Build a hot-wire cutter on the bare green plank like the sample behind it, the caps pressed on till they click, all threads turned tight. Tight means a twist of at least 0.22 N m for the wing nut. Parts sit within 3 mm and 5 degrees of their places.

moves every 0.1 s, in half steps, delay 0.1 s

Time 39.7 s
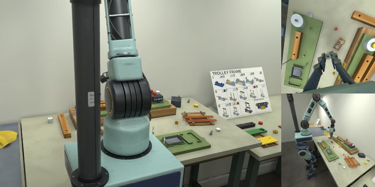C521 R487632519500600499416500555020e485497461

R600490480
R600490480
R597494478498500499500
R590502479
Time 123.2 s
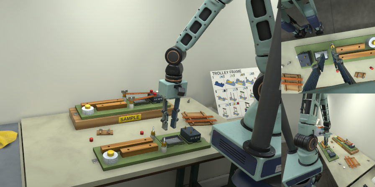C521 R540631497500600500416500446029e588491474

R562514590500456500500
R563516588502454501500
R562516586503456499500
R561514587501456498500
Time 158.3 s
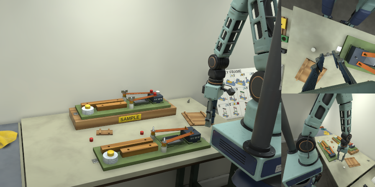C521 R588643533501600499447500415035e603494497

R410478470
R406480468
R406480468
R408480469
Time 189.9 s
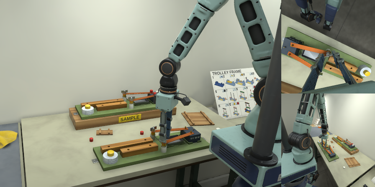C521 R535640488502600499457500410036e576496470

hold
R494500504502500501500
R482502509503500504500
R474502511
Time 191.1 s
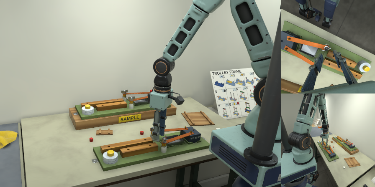C521 R529641491501600500457500410040e573497472

R500500500500500500465
hold
hold
hold
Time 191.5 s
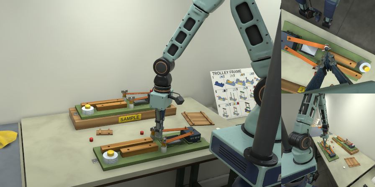C521 R529641491501600500457500410000e573497472

hold
R506500510
R518500527
R531500527
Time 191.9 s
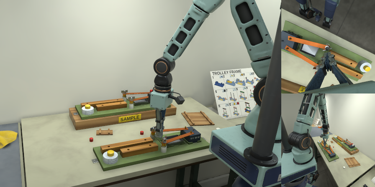C521 R530641493501600500457500410000e573497472

R542500506
R545500487
R549500475
R533500467
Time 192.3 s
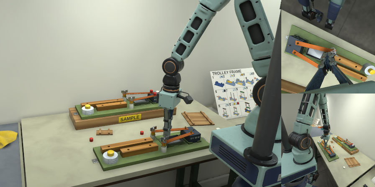C521 R540641492500600500457500410000e579495472

R504500457
R484500452
R475500451
R465500467
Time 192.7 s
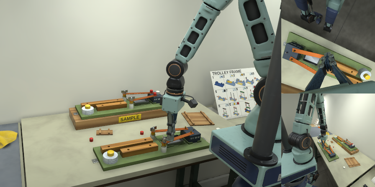C521 R538641483501600500457501410000e578494467

R458502494
R452500516
R453500525
R469500534
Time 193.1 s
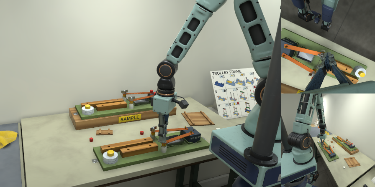C521 R529641484501600500457501410000e573497468

R496502543
R515500550
R525500549
R535500533
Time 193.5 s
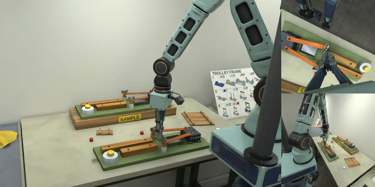C521 R529641493501600500457500410000e573498472

R542500506
R546500485
R549500475
R533500465
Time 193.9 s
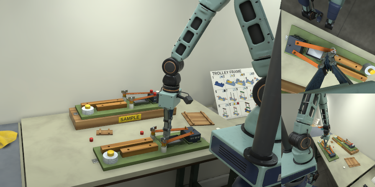C521 R538641493500600500457500410000e577496473

R504500457
R484500452
R475500451
R466500465
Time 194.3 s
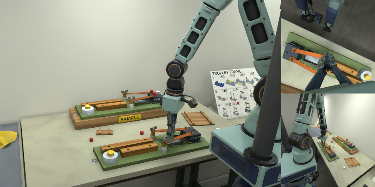C521 R539641484501600500457501410000e579494468

R458502494
R452500516
R451500525
R467500535
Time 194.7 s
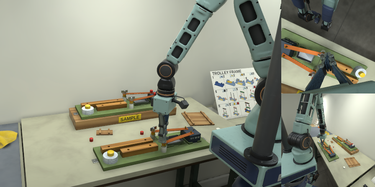C521 R530641483501600500457501410000e574496468

R496502543
R515500550
R525500549
R535500533
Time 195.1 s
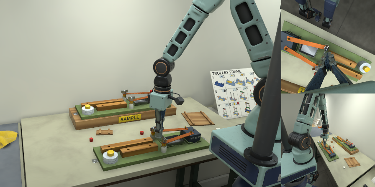C521 R530641494501600500457500410000e574498474

R544500507
R548500486
R549500475
R532502465
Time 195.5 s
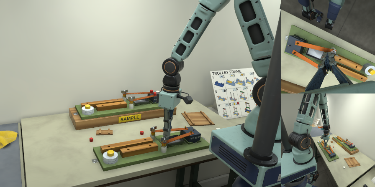C521 R539641493500600500457500410000e577496473

R504500457
R484500452
R475500451
R465500467
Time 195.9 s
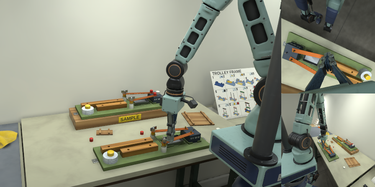C521 R539641484501600500457501410000e578494469

R456500493
R452500514
R454500524
R469500534
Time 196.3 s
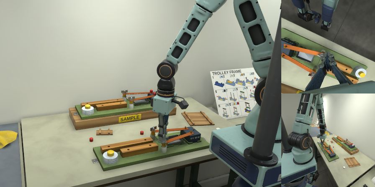C521 R530641483501600500457501410000e574496468

R496500543e494506515
R513500549
R525500549
R535502533
